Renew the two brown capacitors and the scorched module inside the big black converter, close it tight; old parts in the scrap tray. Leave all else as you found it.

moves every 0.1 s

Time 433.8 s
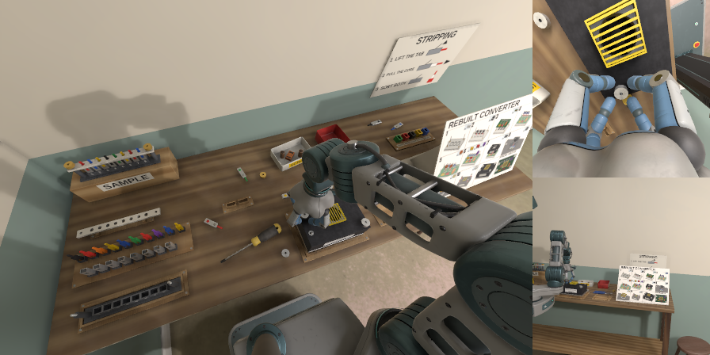C558 R530647310500600500433500426036t500473657i527500657m500527657r472500657e560548254 E570558

R500500500500438500500
R500500500500438500500
R500500500500451500500
R500499499500475500500
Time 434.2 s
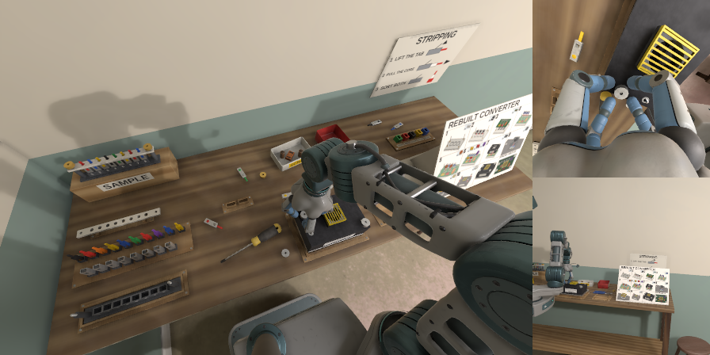C558 R530647310500600499503499400036t500473657i527500657m500527657r472500657e560548254 E570558

hold
R501500500
hold
hold
hold
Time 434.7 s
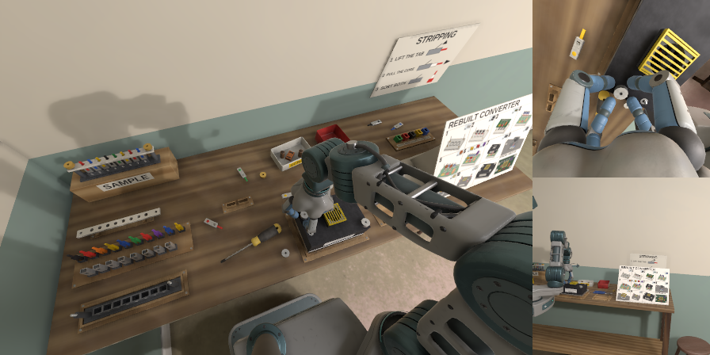C558 R530647310500600500505499400036t500473657i527500657m500527657r472500657e560548254 E570558

hold
hold
R500501500
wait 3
R499500499500498501500t500504500i496500500m500496500r504500500
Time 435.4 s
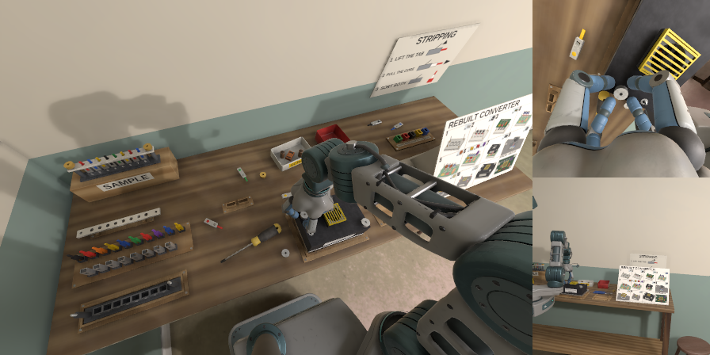C558 R530647310500600500505499400036t500473657i527500657m500527657r472500657e560548254 E570558

R499500499500496501500
Rt500504500m500496500r504500500
Rt500504500i496500500m500496500r504500500
Rt500504500i496500500m500496500r504500500
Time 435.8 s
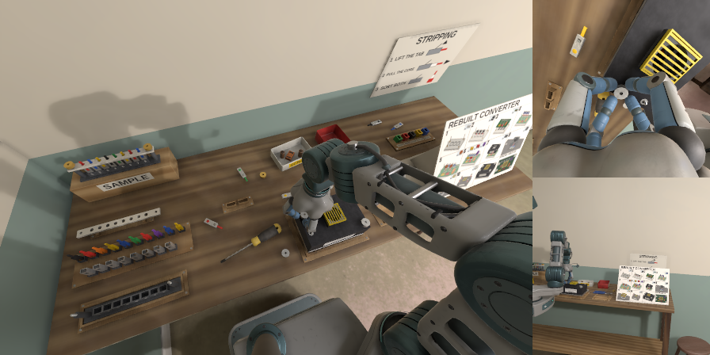C558 R530647310500600500508500400026t500478657i522500657m500522657r477500657e560548254 E570558

R500500500500504500500t500504500m500496500r504500500
R500500500500524499500t500499500i496500500m500496500r504500500
R500500500500546499500t500499500i501500500m500498500r504500500
R500500500500558500500t500505498i493500497m500493497r507500497
